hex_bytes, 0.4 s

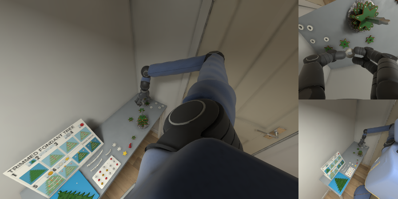R -65 700 702, -12 98 16, -82 -1 -58, 17, tips 0 -17 158, 15 23 159, -15 22 159. Base. Head -55 43. Camera 899, 0 68 73, 100 0 0

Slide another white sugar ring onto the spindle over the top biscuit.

AA8A6658C8118317FEFC58008008008008008008007F4800800800800800800
